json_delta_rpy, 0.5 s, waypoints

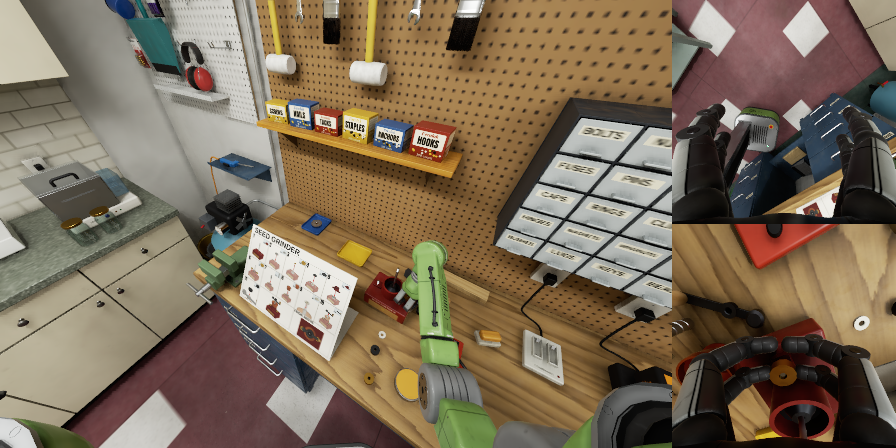R 515 -277 72, 0 0 -100, -52 86 0, 3, tips 18 -13 128, 18 6 126, -18 19 130, -18 -21 130. L 180 668 251, 0 0 -100, 99 15 0, 126, tips 18 74 147, 18 -74 147, -18 -74 147, -18 74 147. Base. Head -2 42. Camera 117 -2 803, 75 -3 -66, -4 -100 0

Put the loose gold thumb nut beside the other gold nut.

{"right": {"position": {"x": 3.1, "y": -3.4, "z": 0.8}, "rotation": {"roll": 0.2, "pitch": 0.2, "yaw": 14.7}, "thumb": {"thumb_x": 0.0, "thumb_y": -0.1, "thumb_z": -0.4}, "index": {"index_x": 0.0, "index_y": -0.1, "index_z": 0.1}, "middle": {"middle_x": 0.0, "middle_y": -9.7, "middle_z": -4.5}, "ring": {"ring_x": 0.0, "ring_y": 9.5, "ring_z": -4.2}}, "left": {"position": {"x": -0.2, "y": 0.2, "z": -0.1}}, "base": {"forward": -0.2, "left": 0.1, "turn_left": 0.0}}
